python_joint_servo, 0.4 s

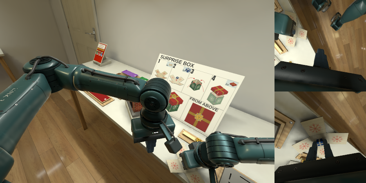R joints 95 31 -120 120 59 -56 72, 403 -74 20, 29 16 -94, -48 88 0, 21. L joints 92 30 -91 121 91 -89 121, 344 65 132, 0 0 -100, -50 86 0, 0. Torso joints 363. Base. Camera 113 29 508, 78 27 -57, 33 -95 0
right.servo_j([1.660, 0.547, -2.102, 2.094, 1.032, -0.976, 1.250])
right.gripper.move(0.021)
left.servo_j([1.602, 0.516, -1.595, 2.103, 1.592, -1.553, 2.116])
left.gripper.move(0.000)
torso.move(0.363)
base.move(0.000, 0.000, 0.000)

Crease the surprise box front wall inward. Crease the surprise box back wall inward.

right.servo_j([1.671, 0.550, -2.095, 2.103, 1.045, -0.985, 1.250])
right.gripper.move(0.027)
